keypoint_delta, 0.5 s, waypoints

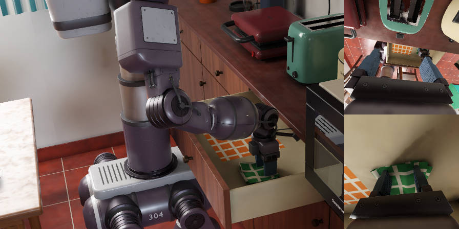R 201 955 1463, 2 100 -4, 26 -4 -96, 52. L 338 489 1776, 0 100 0, 26 0 -97, 94. Camera 1670, -4 45 89, 100 10 0

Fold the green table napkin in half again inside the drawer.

R499502502498501505500501497 L500500500
